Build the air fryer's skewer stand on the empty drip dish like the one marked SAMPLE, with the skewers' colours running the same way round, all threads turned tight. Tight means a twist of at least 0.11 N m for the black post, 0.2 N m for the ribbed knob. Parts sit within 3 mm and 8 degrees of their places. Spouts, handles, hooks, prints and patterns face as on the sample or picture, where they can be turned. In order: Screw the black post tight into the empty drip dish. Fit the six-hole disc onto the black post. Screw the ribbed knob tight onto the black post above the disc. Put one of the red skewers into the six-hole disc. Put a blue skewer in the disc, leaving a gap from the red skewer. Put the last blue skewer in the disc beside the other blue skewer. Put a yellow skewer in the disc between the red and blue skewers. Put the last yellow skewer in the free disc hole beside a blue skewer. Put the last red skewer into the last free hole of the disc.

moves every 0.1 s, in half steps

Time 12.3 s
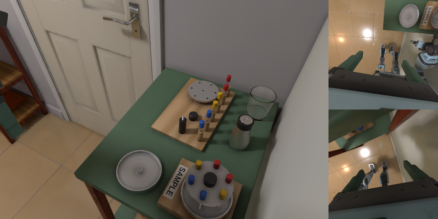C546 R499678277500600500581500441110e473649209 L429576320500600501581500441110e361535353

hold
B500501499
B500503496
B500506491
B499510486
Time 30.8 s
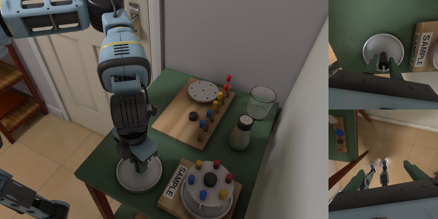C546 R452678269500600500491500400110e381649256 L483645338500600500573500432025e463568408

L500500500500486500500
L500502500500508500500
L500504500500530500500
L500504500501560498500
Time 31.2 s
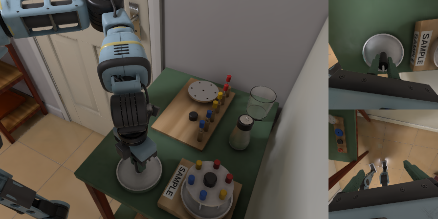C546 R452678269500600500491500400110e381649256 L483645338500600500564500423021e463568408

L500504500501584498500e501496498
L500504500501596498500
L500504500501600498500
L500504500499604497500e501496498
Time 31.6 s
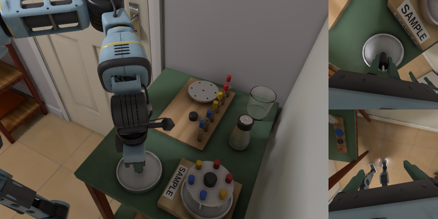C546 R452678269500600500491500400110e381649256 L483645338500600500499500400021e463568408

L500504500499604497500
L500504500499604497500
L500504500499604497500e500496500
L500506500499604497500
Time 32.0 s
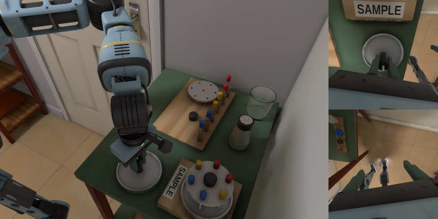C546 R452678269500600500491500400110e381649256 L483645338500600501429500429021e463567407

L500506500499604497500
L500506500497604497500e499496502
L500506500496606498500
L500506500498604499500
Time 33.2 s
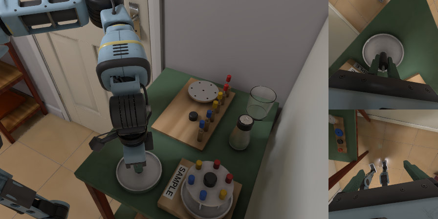C546 R452678269500600500491500400110e381649256 L483645338501600501496499600021e463564406

L500506500497602501500
L500506500497582501500e498500504
L500506500497558501500
L500506500497532501500
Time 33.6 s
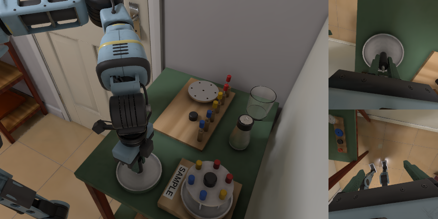C546 R452678269500600500491500400110e381648256 L483645338501600501547499588021e463564406

hold
L500506500497504501500
hold
hold
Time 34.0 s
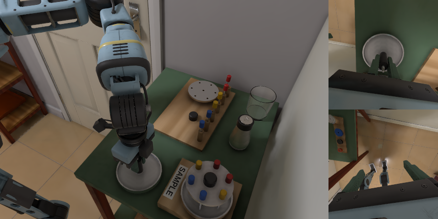C546 R452678269500600500491500400110e381649256 L483645338501600501550499587021e463564406

L500504500497504501511
L500502500
L500500500497482501500
L500498500500454500500
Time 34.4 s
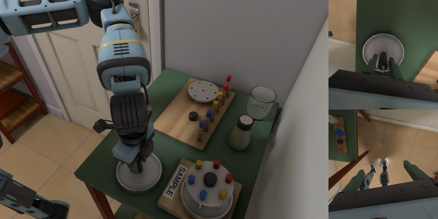C546 R452678269500600500491500400110e381649256 L483645338501600500542500591032e463564407

L500500500500424500500e500500500
L500500500499402502500
L500500500499392502500e500500500
L500502500500390500500
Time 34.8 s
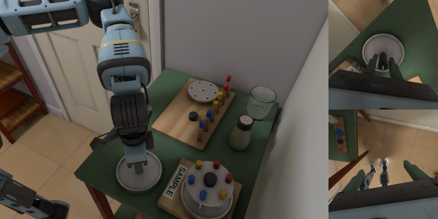C546 R452678269500600500491500400110e381649256 L483645338501600500471500596032e463565407

L500500500500388500500
L500500500499388502500e499502502
L500500500499390502500
L500500500500390500500
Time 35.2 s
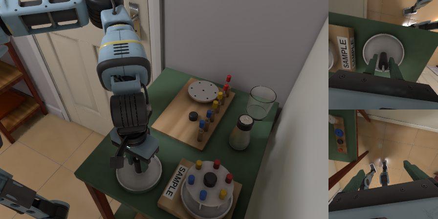C546 R452678269500600500491500400110e381648256 L483645338501600500410501543032e463565407

L500502500500388500500e501502498
L500500500499390502500
L500500500499390502500
L499500502499390502500e500500500
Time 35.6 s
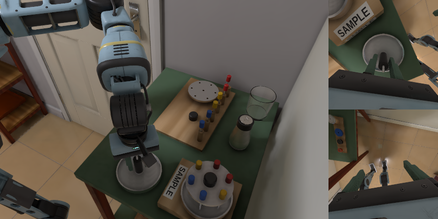C546 R452678269500600500491500400110e381649256 L483645338501600500407501462032e463566407

L500500500499390502500
L500500500499390502500
L500500500500390500500e500504500
L500500500500390500500
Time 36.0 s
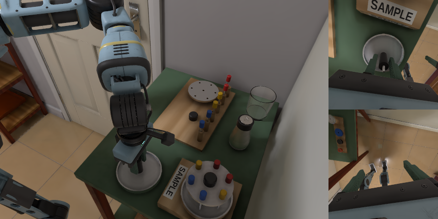C546 R452678269500600500491500400110e381649256 L483645338501600500466500406032e463567408

L500500500499392502500e500502500
L500502500499390502500
L500500500500390500500
L500500500499394502500e500502500
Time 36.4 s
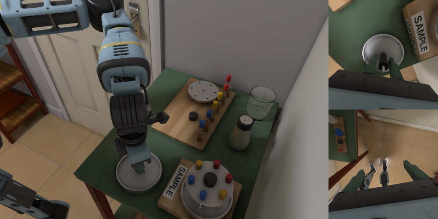C546 R452678269500600500491500400110e381649256 L483645338501600500546500411032e463568408

L500500500499414502500
L500500500500436500500
L500500500500466500500
hold
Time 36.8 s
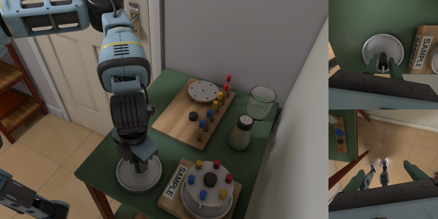C546 R452678269500600500491500400110e381649256 L483645338500600500576500436032e463568408

hold
L500500500500500500468
hold
hold
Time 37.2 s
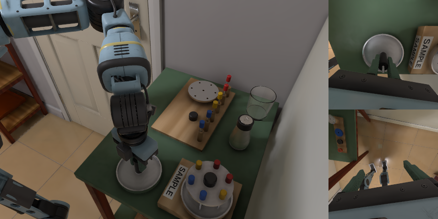C546 R452678269500600500491500400110e381649256 L483645338500600500577500436021e463568408

hold
L500502500500504500500
L500504500500516500500
L500506500500534500500
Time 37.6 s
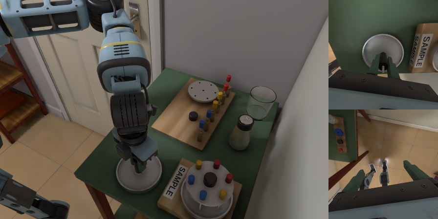C546 R452678269500600500491500400110e381649256 L483645338500600500571500429021e463568408

L500506500500560500500e502496496
L500506500501582498500
L500506500501594498500
L500506500501600498500e501498498
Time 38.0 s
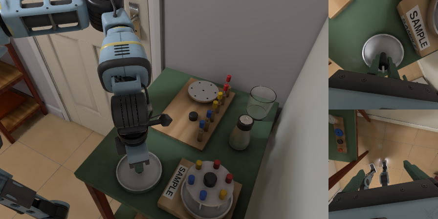C546 R452678269500600500491500400110e381649256 L483645338500600500517500402021e463568408

L500506500501604498500
L500508500499604497500e501496498
L499508502499604497500e500496500
L499508502499604497500e500498500
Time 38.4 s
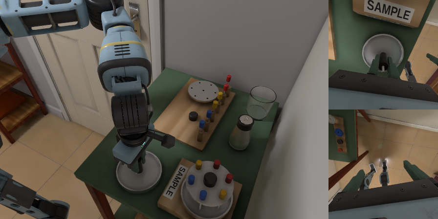C546 R452678269500600500491500400110e381649256 L483645338499600501443500418021e463566407

L499508502499604497500e499500502
L499508502499604497500e499500502
L499508502497604497500e499500502
L501508503497604497500e499500502
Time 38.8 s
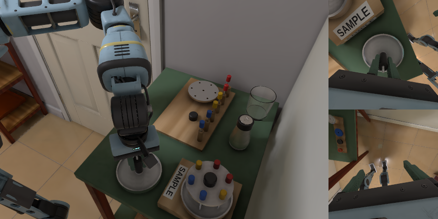C546 R452678269500600500491500400110e381649256 L483645338500600501402500480021e463565406

L501508503497604497500e498500504
L501508503497604497500e498502504
L502508501496604498500e499502506
L500508500496604498500e500502504
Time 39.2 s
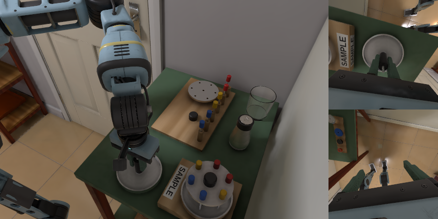C546 R452678269500600500491500400110e381649256 L483645338500600502416499554021e464565406

L500508500496604498500e498502506
L500508500496604498500e498502506
L500508500496604498500e498502506
L500508500496602500500e498504506
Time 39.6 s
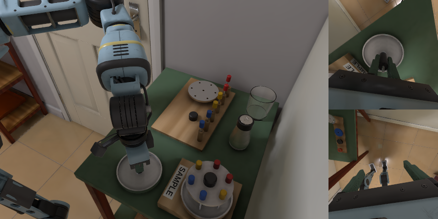C546 R452678269500600500491500400110e381649256 L483645338501600501478499598021e464564406

L500508500497602501500e498502504
L500508500497600501500e498502504
L500508500497582501500e499504502
L500508500497560501500
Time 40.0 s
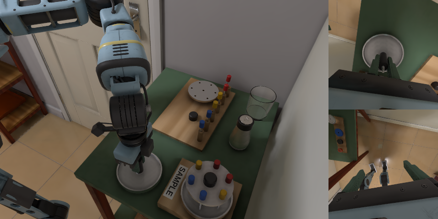C546 R452678269500600500491500400110e381648256 L483645338501600501542499591021e463563406

L500508500497534501500
hold
hold
L500504500
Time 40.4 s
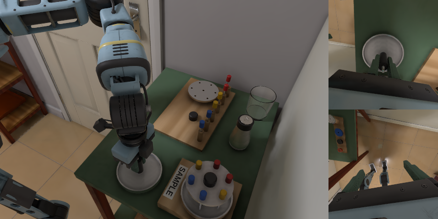C546 R452678269500600500491500400110e381649256 L483645338501600501550499586021e463564406

L500502500497500501512
L500502500497496501500
L500502500497488501500
L500500500499472502500
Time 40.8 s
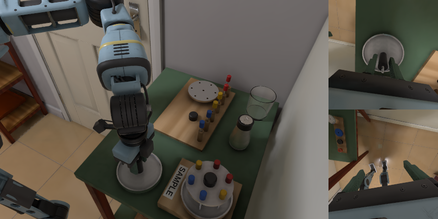C546 R452678269500600500491500400110e381649256 L483645338501600500545500590033e463564407

L500500500500452500500
L501500498500424500500e501498498
L500500500499402502500
L500500500499394502500
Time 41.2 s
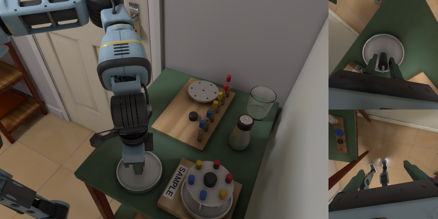C546 R452678269500600500491500400110e381649256 L483645338500600500485500599033e463564407

L500500500500392500500e500500500
L500500500500392500500
L498500499499392502500e500500500
L498502499499392502500
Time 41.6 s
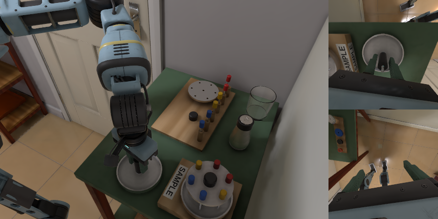C546 R452678269500600500491500400110e381649256 L483645338500600500418500557033e463565407

L500500500500392500500
L500500500500392500500e500502500
L500500500499390502500
L500500500499392502500e500500500
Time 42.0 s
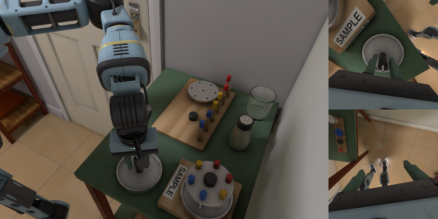C546 R452678269500600500491500400110e381649256 L483645338501600500402501479033e463566407

L500502500499392502500
L500500500499390502500
L500500500499392502500e500502500
L500500500500392500500
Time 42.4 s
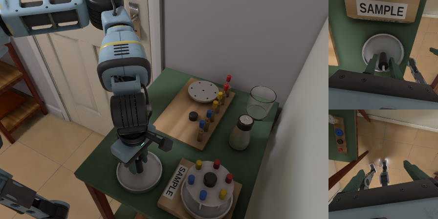C546 R452678269500600500491500400110e381649256 L483645338501600500448500415033e463566407

L500500500500392500500
L500500500499390502500e500502500
L500500500499390502500
L500500500499392502500
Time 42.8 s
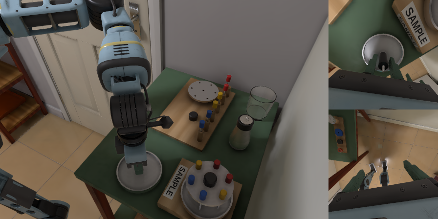C546 R452678269500600500491500400110e381649256 L483645338501600500527500404033e463567407

L500502500499394502500e499504502
L500500500500414500500
L500500500500438500500
L500500500500466500500
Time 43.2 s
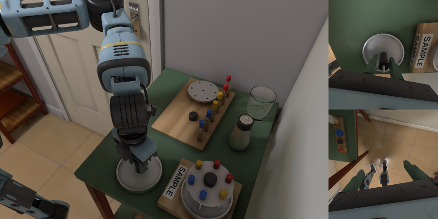C546 R452678269500600500491500400110e381649256 L483645338501600500575500434033e463568408

hold
L500500500
L500500500500500500467
hold
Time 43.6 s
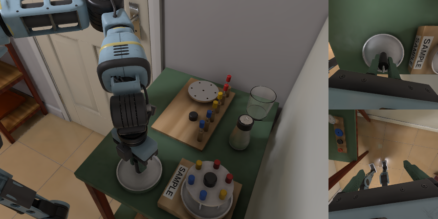C546 R452678269500600500491500400110e381649256 L483645338501600500577499436022e463568408

hold
hold
L500500500500504500500
L500504500500516500500
L500506500500534500500
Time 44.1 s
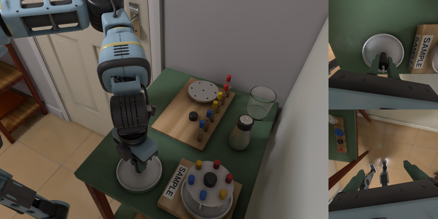C546 R452678269500600500491500400110e381649256 L483645338501600500573500432021e463568408

L500506500500560500500e501496498
L500506500500580500500
L500506500500594500500
L500506500501602498500e501496498
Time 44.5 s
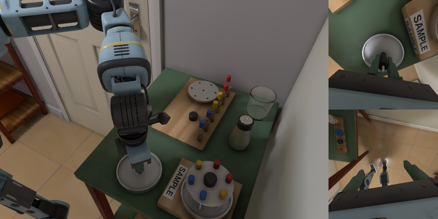C546 R452678269500600500491500400110e381649256 L483645338500600500526500403021e463567408

L500506500501602498500
L500506500501602498500
L500506500499604497500e501496498
L500506500499604497500
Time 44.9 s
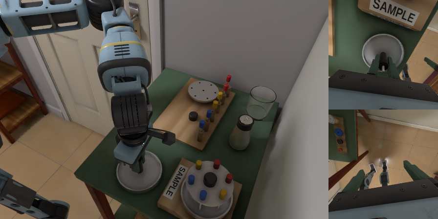C546 R452678269500600500491500400110e381649256 L483645338500600500452500412021e463566407

L500506500499604497500
L500506500499604497500e500498500
L500506500499602497500
L500506500499604497500
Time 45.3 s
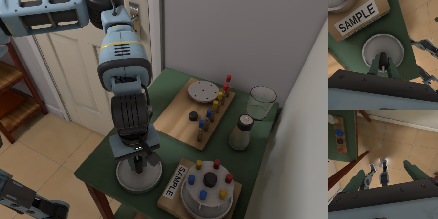C546 R452678269500600500491500400110e381649256 L483645338500600501404500471021e463565406

L500506500497604497500e499498502
L502500501500462500500
hold
L502500501
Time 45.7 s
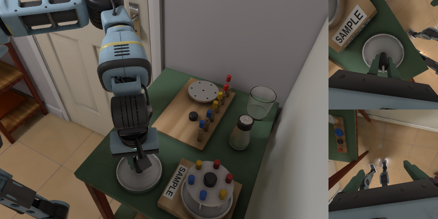C546 R452678269500600500491500400110e381649256 L483645338500600501402500478021e463566406

hold
hold
L500504500500506500500
L500506500500512500500
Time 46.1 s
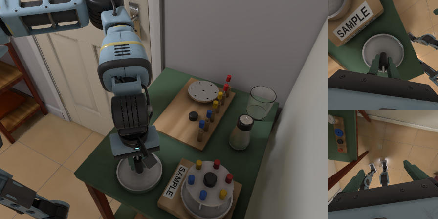C546 R452678269500600500491500400110e381649256 L484645338500600501403500474021e463566407

L500508500500522500500
L500508500500532500500
L499508502500536500500
L499508502500534500500
